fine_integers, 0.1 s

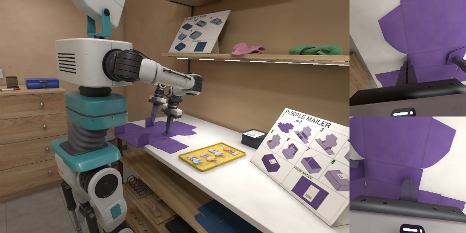R 503 10 22, 0 18 -98, 0 -98 -18, 0. L 534 198 44, -31 0 -95, -1 -100 0, 2. Base. Camera -373 -859 459, 71 66 -26, 69 -72 5
50274,991,2189,-29618,10,8,0,53364,19755,4420,-31028,86,4874,188,0,0,0

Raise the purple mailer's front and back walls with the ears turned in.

50276,-1890,2902,-30358,11,7,0,53371,19792,4420,-31022,63,4867,0,-1,-1,-3
